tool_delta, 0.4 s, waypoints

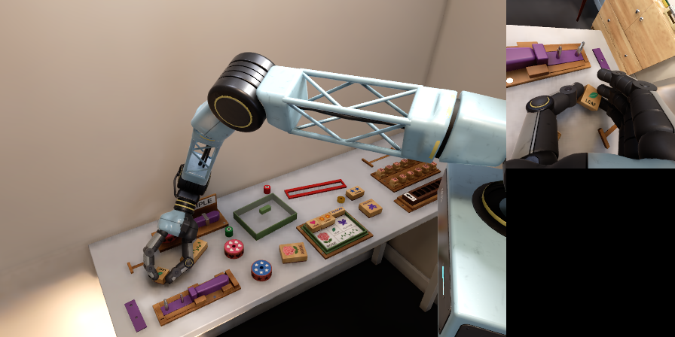R -253 871 709, -29 62 -73, -90 -43 -1, 22, tips 0 -24 175, 30 20 177, 0 22 177, -30 23 178. Base. Camera 915, 0 59 81, 100 0 0

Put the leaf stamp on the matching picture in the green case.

R544479432480487519485t500503500i500499500m500499500r500493499 B500500500
